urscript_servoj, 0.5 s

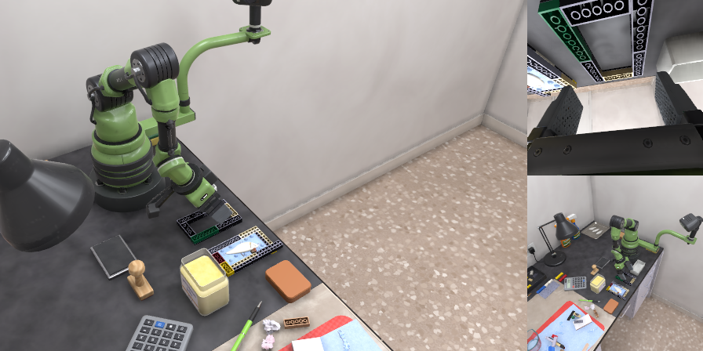R joints -5 51 134 93 35 -18, 222 106 62, 0 50 -87, -100 0 0, 89. Camera 933 -290 807, -62 47 -63, 59 81 2
servoj([-0.0802, 0.8897, 2.3353, 1.6304, 0.6182, -0.3183])
rq_move(14)

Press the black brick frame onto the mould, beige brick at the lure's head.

servoj([-0.0792, 0.9715, 2.3170, 1.7311, 0.6417, -0.4469])
